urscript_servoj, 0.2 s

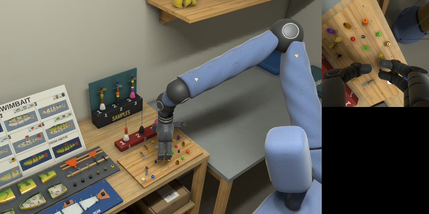R joints 139 16 -121 117 -56 35 39, 620 19 930, 1 0 -100, -87 50 -1, 16, tips 0 -20 159, 15 18 160, -15 18 160. Torso joints 441. Base. Camera -211 671 1937, 65 -49 -59, -57 -82 5
servoj([2.4297, 0.2755, -2.1074, 2.0341, -0.9702, 0.6102, 0.6723])
rq_move(229)
set_thumb([0.000, -0.020, 0.159])
set_index([0.015, 0.018, 0.160])
set_middle([-0.015, 0.018, 0.160])
set_torso([0.441])
set_base([0.000, 0.000, 0.0000])

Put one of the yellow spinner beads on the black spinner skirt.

servoj([2.4302, 0.2888, -2.1135, 2.0824, -0.9455, 0.5913, 0.6445])
rq_move(228)
set_middle([-0.015, 0.019, 0.160])
set_torso([0.442])
set_base([0.000, 0.000, -0.0001])
